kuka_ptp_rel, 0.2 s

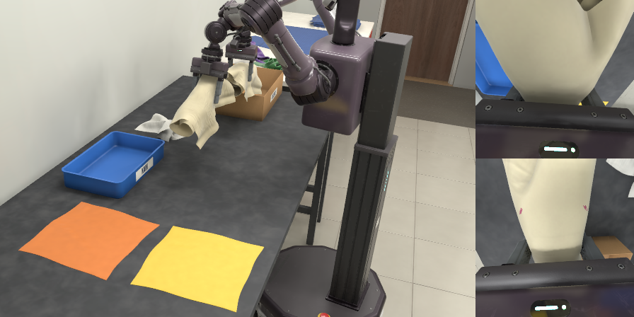R joints 139 17 -116 104 -70 42 71, 438 -49 222, 0 0 -100, 98 21 0, 64. L joints 158 35 -138 118 -84 38 65, 406 273 244, 0 26 -97, -99 -13 -3, 67. Torso joints 635. Base. Camera -376 1679 845, 38 -81 -45, -89 -45 6

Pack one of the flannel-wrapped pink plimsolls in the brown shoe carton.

R: GRIP(54.8)
L: GRIP(57.1)
SET_base({forward 3.9, left -7.5, turn_left -0.15})
